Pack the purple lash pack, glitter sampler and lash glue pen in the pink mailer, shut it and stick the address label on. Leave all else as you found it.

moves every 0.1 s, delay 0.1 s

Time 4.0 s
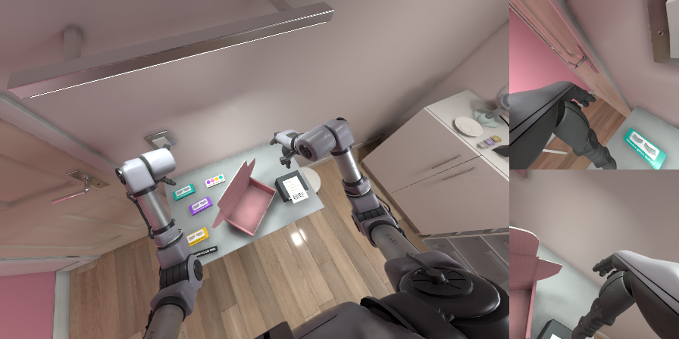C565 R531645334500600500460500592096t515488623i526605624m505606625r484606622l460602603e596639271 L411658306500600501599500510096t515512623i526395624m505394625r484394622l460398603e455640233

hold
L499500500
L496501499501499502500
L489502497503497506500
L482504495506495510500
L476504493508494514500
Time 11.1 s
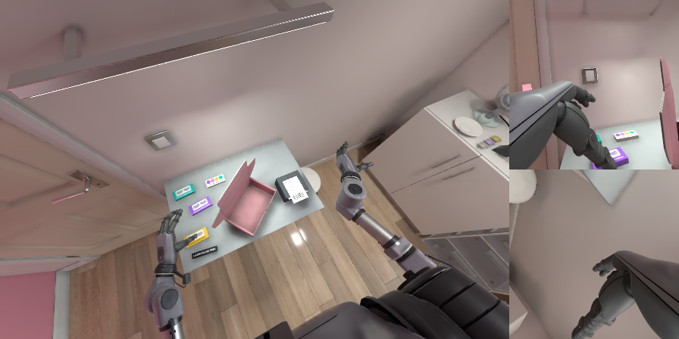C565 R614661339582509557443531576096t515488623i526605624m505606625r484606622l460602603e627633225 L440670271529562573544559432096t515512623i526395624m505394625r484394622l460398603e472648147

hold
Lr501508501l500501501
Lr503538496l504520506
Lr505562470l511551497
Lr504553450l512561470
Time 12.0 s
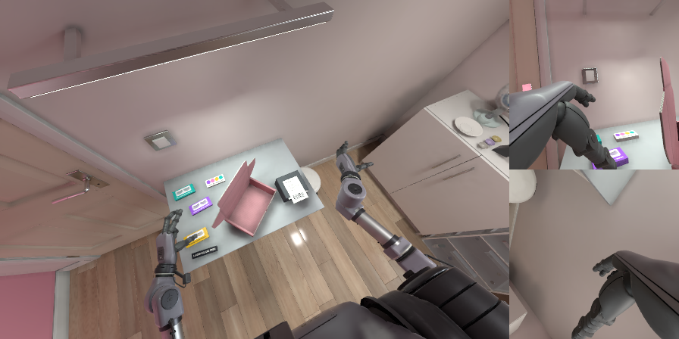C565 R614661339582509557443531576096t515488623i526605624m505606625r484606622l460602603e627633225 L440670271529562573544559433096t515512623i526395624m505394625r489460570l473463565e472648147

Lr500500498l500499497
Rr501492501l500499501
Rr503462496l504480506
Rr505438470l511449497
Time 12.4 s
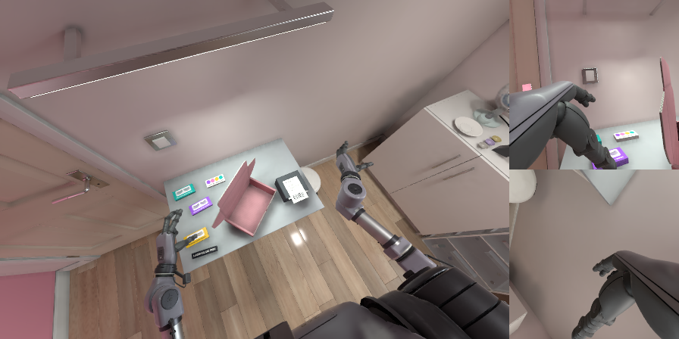C565 R614661339582509557443531576096t515488623i526605624m505606625r484605622l460602603e627633225 L440670271529562573544559433096t515512623i526395624m505394625r489460566l473462560e472648147

Rr504447450l512439470
Rr501473454l508460452
Rr500495473l502486463
Rr500500491
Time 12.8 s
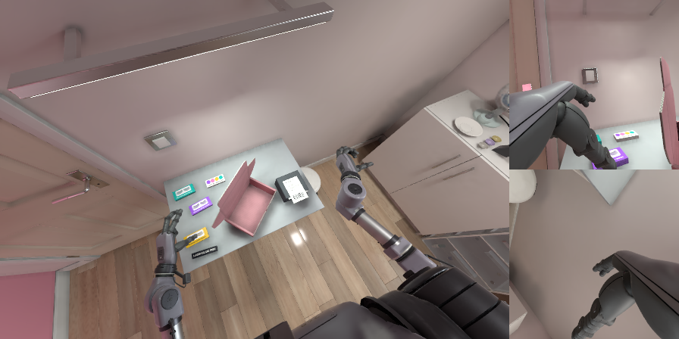C565 R614661339582509557443531576096t515488623i526605624m505606625r489540577l473537578e627633225 L440670271529562573544559433096t515512623i526395624m505394625r489460566l473462560e472648147

Rr500501496l500500495
Rl500501497 B500502500
B499507499
B498515498
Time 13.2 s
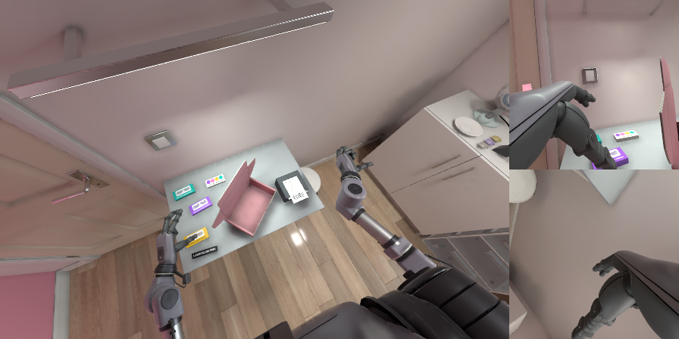C565 R614661339582509557443531576096t515488623i526605624m505606625r489540567l473537561e627633225 L441670271529562573544559433096t515512623i526395624m505394625r489460566l473462560e472648147

B498523498
B497532497
L499499500 B497539496
B496546495
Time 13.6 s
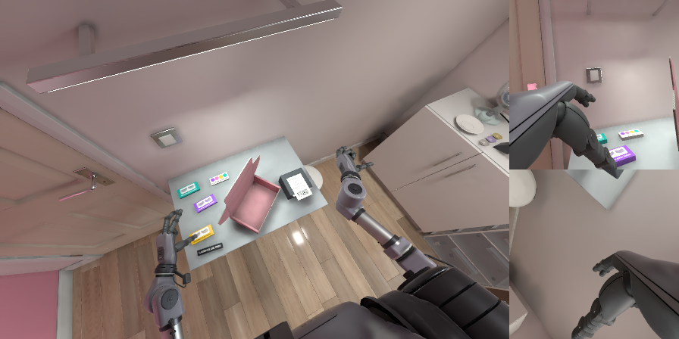C565 R614661339582509557443531576096t515488623i526605624m505606625r489540567l473538560e627633225 L441670271529562573544559433096t515512623i526395624m505394625r489460566l473462560e472648147

B495552495
B494557495
B494562494
B494567493
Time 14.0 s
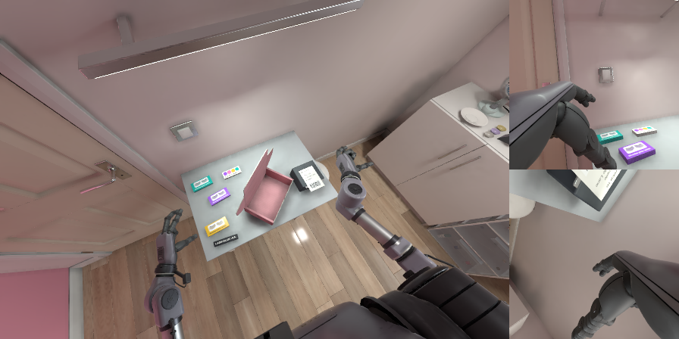C565 R614661339582509557443531576096t515488623i526605624m505606625r489540567l473538560e624633224 L441670271529562573544559433096t515512623i526395624m505394625r489460566l473462560e469648145

B494570493
B493572493
B493573493
B493574493
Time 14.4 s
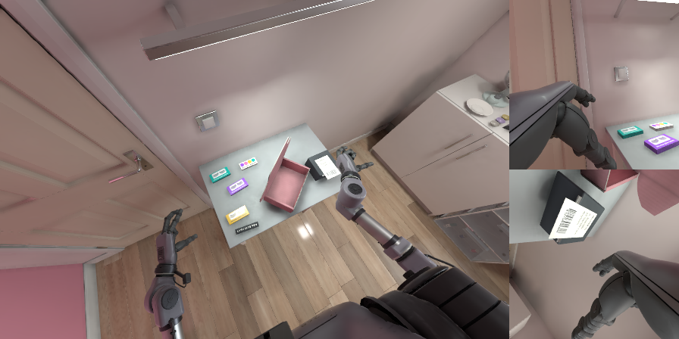C565 R614661339582509557443531576096t515488623i526605624m505606625r489540567l473538560e627633225 L441670271529562573544559433096t515512623i526395624m505394625r489460566l473462560e472648147

B494574493
B493574493
B493571493
B494568493
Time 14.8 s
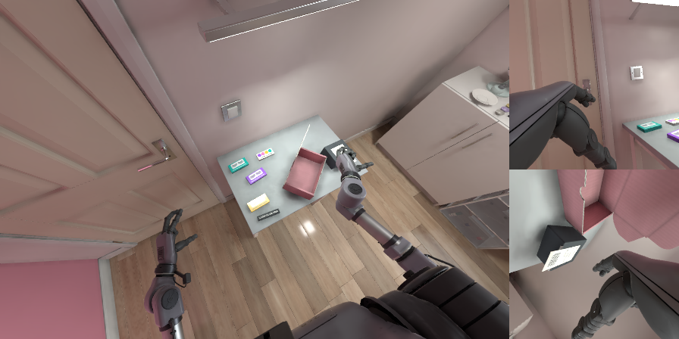C565 R614661339582509557443531576096t515488623i526605624m505606625r489540567l473538560e624633223 L441670271529562573544559433096t515512623i526395624m505394625r489460566l473462560e469648145

B495563494
B495558494
B495553495
B495547495
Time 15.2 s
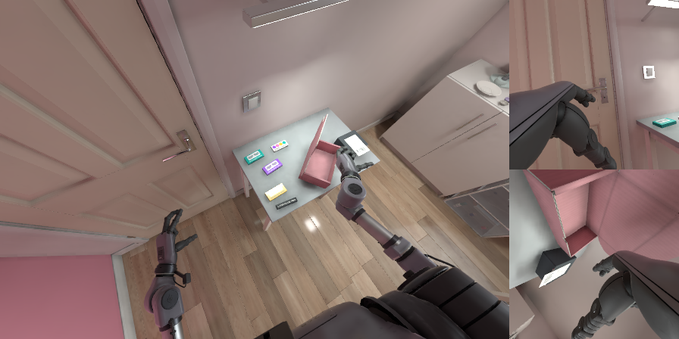C565 R614661339582509557443531576096t515488623i526605624m505606625r489540567l473538560e627633225 L440670271529562573544559433096t515512623i526395624m505394625r489460566l473462560e472648147

B496541496
B497533497
B498525498
B498518498
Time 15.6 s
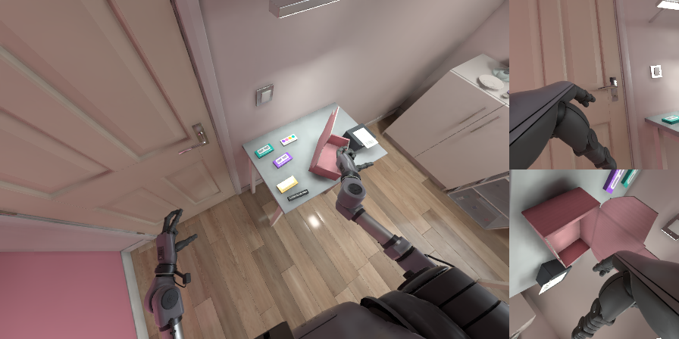C565 R614661339582509557443531576096t515488623i526605624m505606625r489540567l473538560e627633225 L440670271529562573544559432096t515512623i526395624m505394625r489460566l473462560e472648147

B499510499
hold
hold
hold
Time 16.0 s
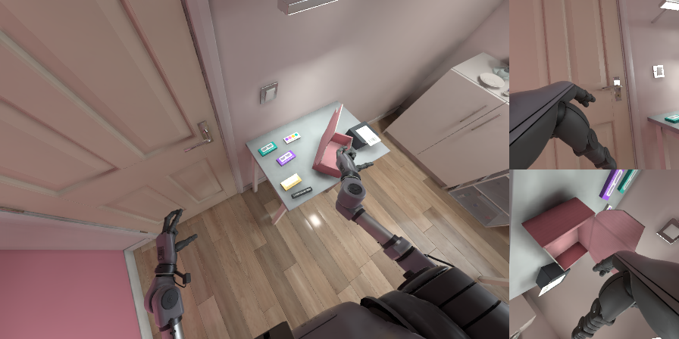C565 R614661339582509557443531576096t515488623i526605624m505606625r489540567l473538560e627633225 L440670271529562573544559432096t515512623i526395624m505394625r489460566l473462560e472648147

hold
hold
hold
hold
R500505500e500505500 L500505500e500505500
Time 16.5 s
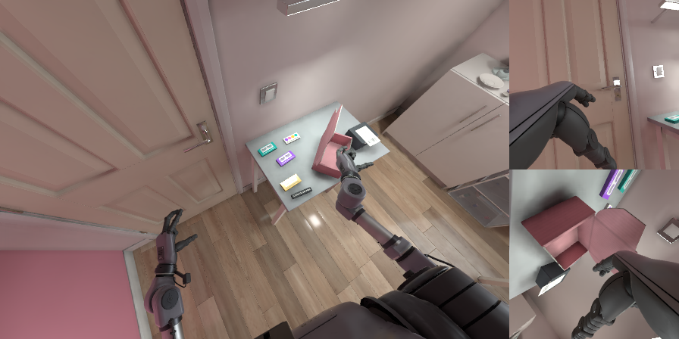C565 R614661339582509557443531576096t515488623i526605624m505606625r489540567l473538560e627633225 L441670271529562573544559433096t515512623i526395624m505394625r489460566l473462560e472648147

R500514500e500514500 L500514500e500514500
R500522500e500521500 L500521500e500521500
R500525500e499524500 L500524500e499523500
R500523500e499523500 L500523500e499522500
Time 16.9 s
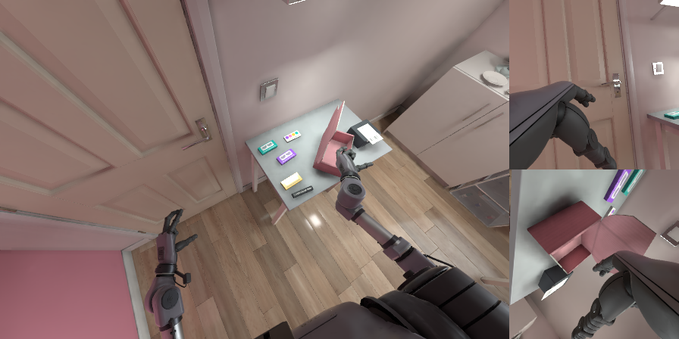C565 R614661339582509557443531576096t515488623i526605624m505606625r489540567l473538560e626633225 L441670271529562573544559432096t515512623i526395624m505394625r489460566l473462560e472648147

R500519500e502520501 L500520500e500522500
R500510500e503511501 L500510500e501514500
hold
hold
